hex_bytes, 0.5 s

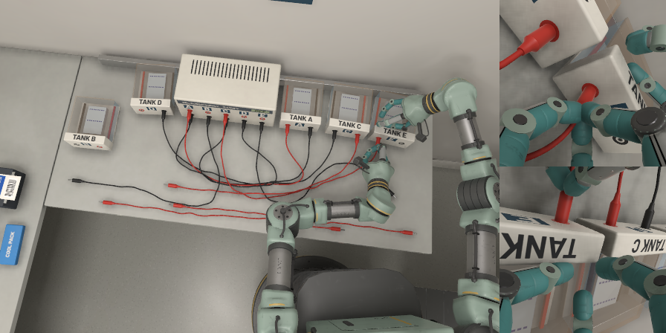R 430 1153 447, -56 83 -1, -73 -49 47, 24, tips 0 -17 145, 18 11 147, -18 11 147. L 416 1195 369, 21 42 88, 10 -91 41, 0, tips 0 5 143, 5 -4 143, -5 -4 143. Base. Camera 1242, 0 97 25, 100 0 0

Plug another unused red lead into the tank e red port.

8448BE69B800800800BAA8008007F98008008008008008007E786E69A8337F17FBCB080096088E9B17048E76527098E8805801802
